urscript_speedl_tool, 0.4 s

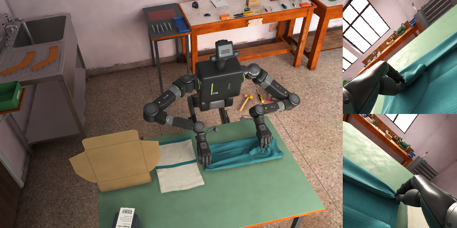R 98 1467 1113, 5 94 -33, 16 -34 -93, 0, tips 15 45 125, 22 51 126, 4 51 127, -13 47 122, -27 49 109. L 440 1464 1222, 7 93 -37, -16 37 91, 0, tips 15 -39 125, 22 -52 126, 4 -50 126, -13 -47 122, -27 -49 110. Base. Camera 1499, -6 68 73, 100 8 0

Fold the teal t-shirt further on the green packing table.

speedl(in_tool([0.002, -0.010, 0.012, 0.20, 0.00, -0.02]), a=5) # right
rq_move(254) # right
set_thumb([0.000, 0.000, 0.000]) # right
set_index([0.000, 0.000, 0.000]) # right
set_middle([0.000, 0.000, 0.000]) # right
set_ring([0.000, 0.000, 0.000]) # right
set_little([0.000, 0.000, 0.000]) # right
speedl(in_tool([0.001, 0.008, 0.005, -0.06, 0.00, 0.00]), a=5) # left
rq_move(255) # left
set_thumb([0.000, 0.000, 0.000]) # left
set_index([0.000, 0.000, 0.000]) # left
set_middle([0.000, 0.000, 0.000]) # left
set_ring([0.000, 0.000, 0.000]) # left
set_little([0.000, 0.000, 0.000]) # left
set_base([0.000, 0.000, 0.000])
